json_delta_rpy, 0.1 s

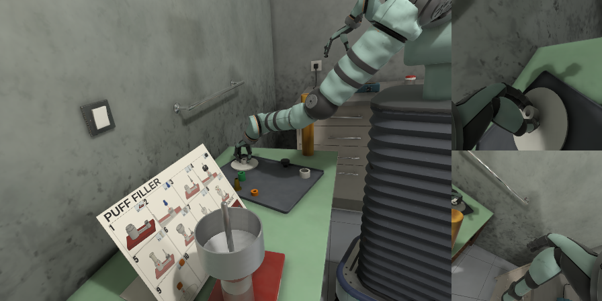R 377 -224 398, 0 0 -100, 100 0 0, 81, tips 13 -10 103, 18 89 104, 3 90 105. L 596 215 28, 0 0 -100, -100 -4 0, 21, tips 13 -23 104, 18 -57 105, 3 -57 105. Base. Camera -59 957 489, 66 -65 -38, -73 -67 -13

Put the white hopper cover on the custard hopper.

{"left": {"position": {"x": -0.8, "y": 0.4, "z": 9.5}, "grip": 0.08}}
